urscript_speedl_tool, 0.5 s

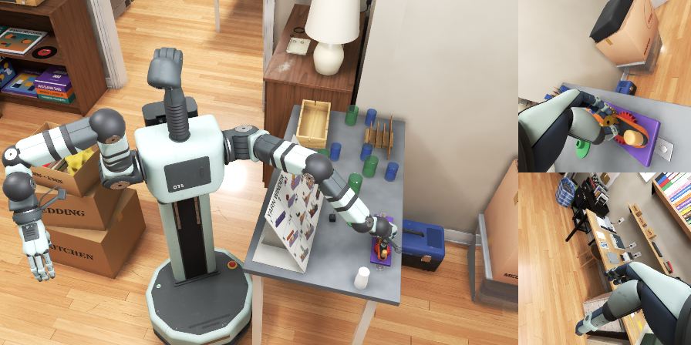R -517 976 656, 0 100 0, 33 0 -94, 81, tips 13 -10 103, 18 89 104, 3 90 105, -11 90 102. L 467 1311 963, 1 100 1, -65 1 -76, 19, tips 14 -25 104, 20 -55 105, 5 -59 105, -8 -34 55. Base. Camera 1382, 1 71 71, 100 -1 0

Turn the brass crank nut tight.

speedl(in_tool([-0.001, 0.000, 0.000, 0.00, 0.00, 0.00]), a=5) # right
rq_move(0) # right
set_thumb([0.000, 0.000, 0.000]) # right
set_index([0.000, 0.000, 0.000]) # right
set_middle([0.000, 0.000, 0.000]) # right
set_ring([0.000, 0.000, 0.000]) # right
speedl(in_tool([0.000, 0.000, -0.002, 0.00, 0.00, 1.78]), a=5) # left
rq_move(255) # left
set_thumb([0.001, -0.024, -0.011]) # left
set_index([-0.001, 0.012, -0.004]) # left
set_middle([-0.001, 0.014, -0.006]) # left
set_ring([0.000, 0.000, -0.008]) # left
set_base([0.000, 0.000, 0.000])
